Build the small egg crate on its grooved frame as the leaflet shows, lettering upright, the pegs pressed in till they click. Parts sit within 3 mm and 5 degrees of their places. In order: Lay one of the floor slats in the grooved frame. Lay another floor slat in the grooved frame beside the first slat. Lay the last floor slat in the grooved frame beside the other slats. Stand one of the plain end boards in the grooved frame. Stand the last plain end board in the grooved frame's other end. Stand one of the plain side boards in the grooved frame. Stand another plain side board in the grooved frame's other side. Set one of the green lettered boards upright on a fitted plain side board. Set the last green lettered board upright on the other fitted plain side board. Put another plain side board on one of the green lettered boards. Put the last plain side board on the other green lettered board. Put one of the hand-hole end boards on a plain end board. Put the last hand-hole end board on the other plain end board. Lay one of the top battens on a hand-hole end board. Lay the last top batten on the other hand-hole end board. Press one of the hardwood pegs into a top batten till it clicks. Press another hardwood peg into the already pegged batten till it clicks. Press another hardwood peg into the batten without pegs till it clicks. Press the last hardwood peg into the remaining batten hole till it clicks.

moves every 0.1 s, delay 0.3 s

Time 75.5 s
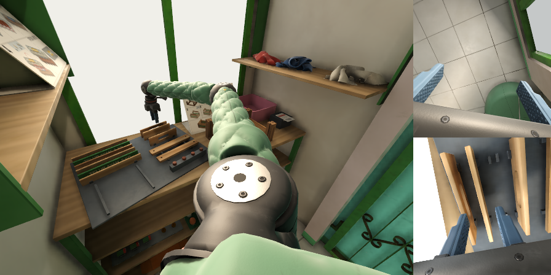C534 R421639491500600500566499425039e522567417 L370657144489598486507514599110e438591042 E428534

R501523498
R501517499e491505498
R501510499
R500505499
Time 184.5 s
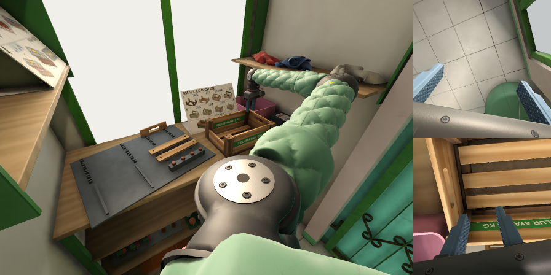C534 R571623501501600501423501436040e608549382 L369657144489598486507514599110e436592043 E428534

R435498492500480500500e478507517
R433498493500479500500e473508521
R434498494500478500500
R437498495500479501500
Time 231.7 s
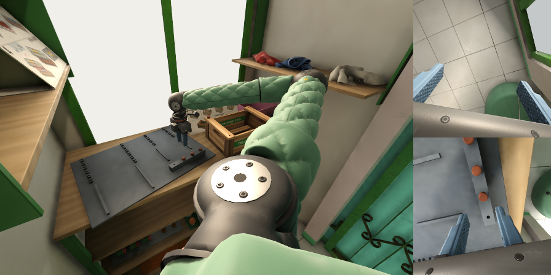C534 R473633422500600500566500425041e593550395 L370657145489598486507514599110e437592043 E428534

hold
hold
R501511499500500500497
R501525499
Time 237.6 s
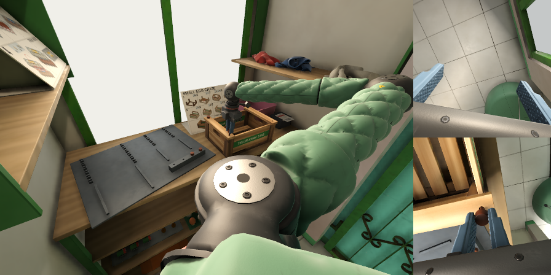C534 R534625439500600500549500413019e628545359 L369657145489598486507514599110e436593043 E428534

R501507499
R501508499
R501510499
R501511499
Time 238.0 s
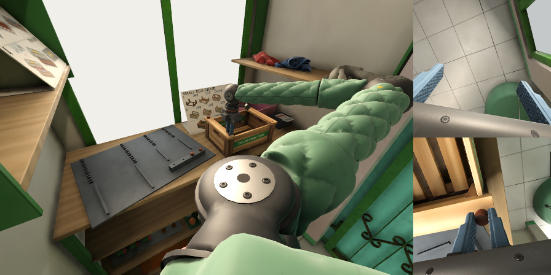C534 R534627440500600500549501413019e628546359 L369658145489598486507514599110e436593043 E428534

R501509499
R501507499
hold
hold
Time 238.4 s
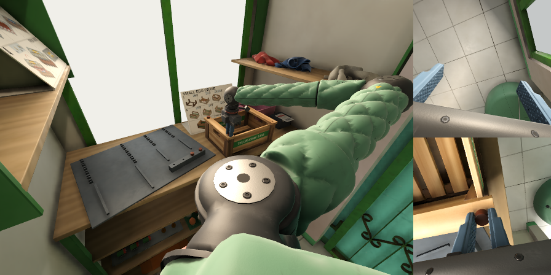C534 R534630440500600501549501413019e628546360 L369658145489598486507514599110e436593043 E428534

R501503499
R501500499
R501498499
R501497499
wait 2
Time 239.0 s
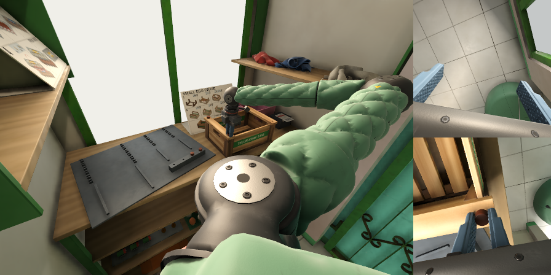C534 R534630440500600501549501413019e627546360 L369658145489598486507514599110e436593043 E428534

R501498499500500500515
R501496499
R500484499e501501498
R495471498500499500513e500498499
R478469494500497500500e492498510
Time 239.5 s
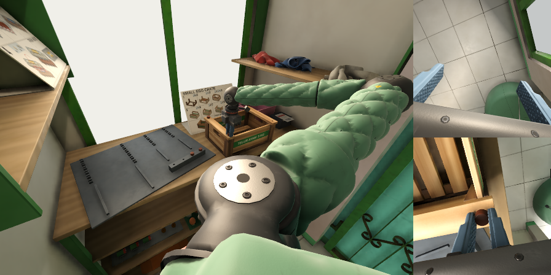C534 R534630439500600500549500413019e627545360 L369657145489598486507514599110e436593043 E428534

R459474491500495500500e483497522
R445485490500494500500e476501531
R440494490500493500500e469506537
R437499489500492500500e466508539
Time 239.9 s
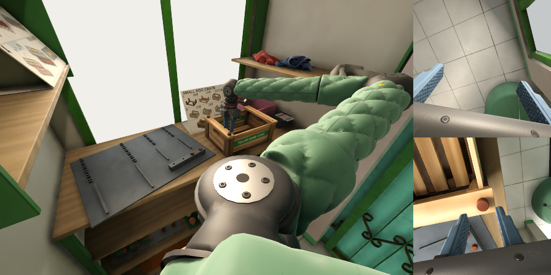C534 R530620439500600500550500413041e626544361 L369657145489598486507514599110e436592043 E428534

R439504489500492500500e464507538
R446516489500493500500e464507535
R456528491500494501500e466508530
R471534494e475505521
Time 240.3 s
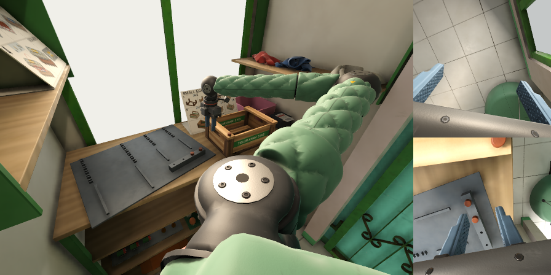C534 R505617435500600500559500419041e615546375 L369657145489598486507514599110e436593043 E428534

R485534496500498501500e482503514
R495526497e490503508
R499518498
R501509499
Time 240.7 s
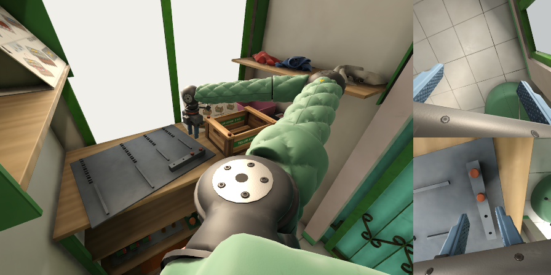C534 R486628431500600500565500424041e602549388 L370657145489598486507514599110e437592043 E428534

hold
R500498499
hold
hold
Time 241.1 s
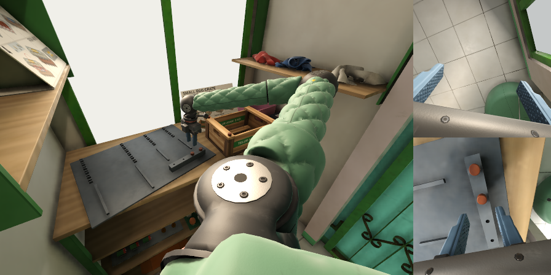C534 R484638431500600500566500425041e599549390 L370657145489598486507514599110e437592042 E428534

hold
R501511499502500498497
R501525499504500495500
R500530499505500495500
R500528499505500495500e484504511
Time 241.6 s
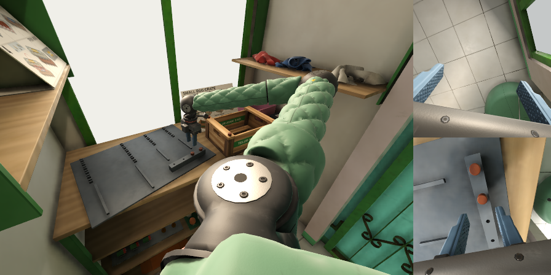C534 R484637431500600500566500425041e599549390 L370657145489598486507514599110e437592043 E428534

R501523499e489504508
R501517499e491503506
R502511499e494501504
R501506499e495501503
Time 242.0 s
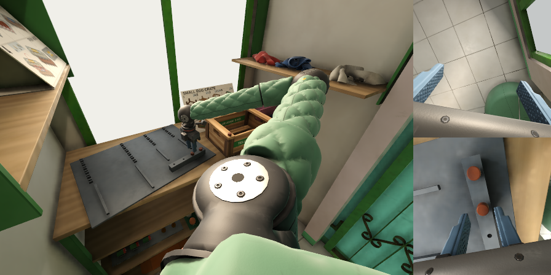C534 R484650431507600506566500425038e593549394 L370657145489598486507514599110e437592043 E428534

Re497502502
hold
hold
R501499499500500500463
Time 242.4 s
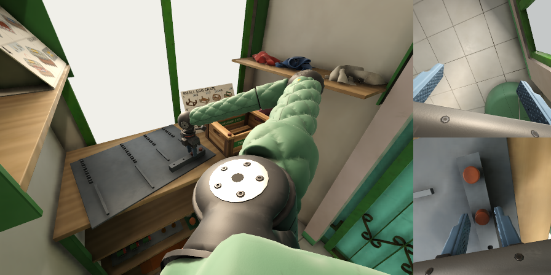C534 R484656431508599507566500425038e591550396 L370657144489598486507514599110e437592042 E428534

hold
hold
hold
hold
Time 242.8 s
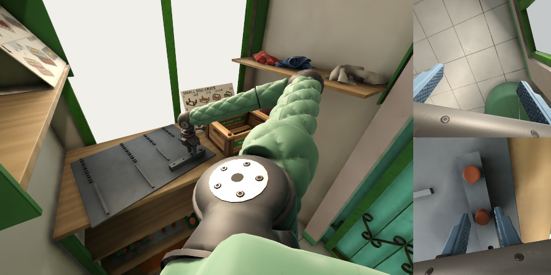C534 R484656431508599507566500425032e591550396 L370657145489598486507514599110e437592043 E428534

hold
R500486499
R501472499
R502460499
R502451500e512499492
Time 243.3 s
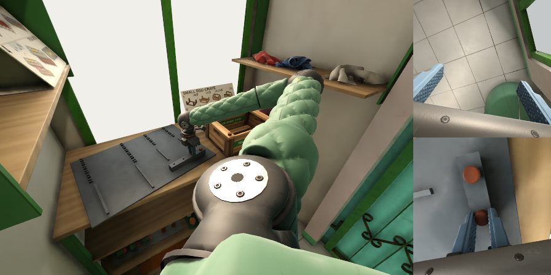C534 R484655431508599506566500425019e591550396 L370657145489598486507514599110e437592042 E428534

R505443504e513501491
R511439510500501500500e515497489
R521443519e515496488
R529453528500502500500e515499488
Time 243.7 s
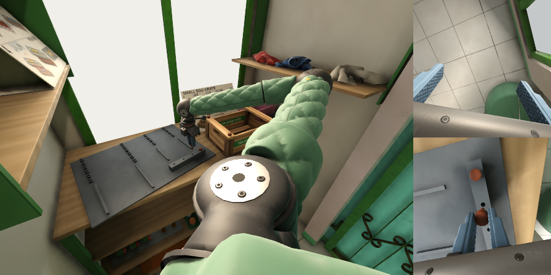C534 R485638432507599507566500425019e596549392 L370657145489598486507514599110e437592043 E428534

R537468537e513498489
R543483543500502499500e513496489
R545492546501503500500e510498491
R545497546501503500500e508499493
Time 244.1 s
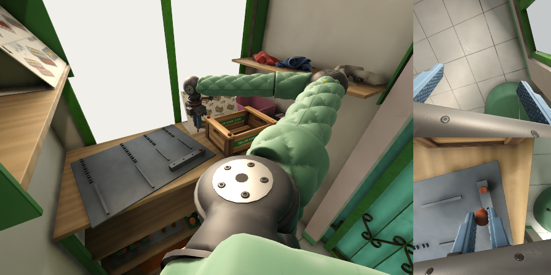C534 R494616442507600506565500424019e603548387 L370657145489598486507514599110e437592043 E428534

R546498547501503500500e503498497
R545498546501504499500e501500499
R547498547501504499500e499501501
R546498547501503500500e497502503
